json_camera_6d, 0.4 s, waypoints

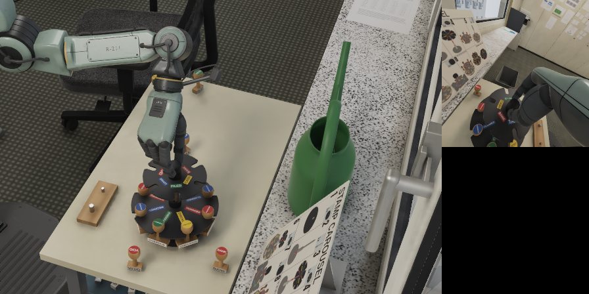R -101 38 1524, 15 76 63, -42 62 -66, 12, tips 17 34 148, 22 76 151, 8 54 76, -13 52 67. Camera 2032, 4 -71 -70
{"arm": {"position": [-0.101, 0.038, 1.524], "rotation": [0.894, 0.171, -0.415, -0.424, 0.622, -0.658], "gripper": 0.012, "thumb": [0.017, 0.034, 0.148], "index": [0.022, 0.076, 0.151], "middle": [0.008, 0.054, 0.076], "ring": [-0.013, 0.052, 0.067]}}

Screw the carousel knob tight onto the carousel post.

{"arm": {"position": [-0.101, 0.036, 1.523], "rotation": [0.891, 0.175, -0.420, -0.431, 0.620, -0.656], "gripper": 0.013, "thumb": [0.016, 0.033, 0.148], "index": [0.021, 0.077, 0.151], "middle": [0.008, 0.054, 0.075], "ring": [-0.013, 0.052, 0.067]}}
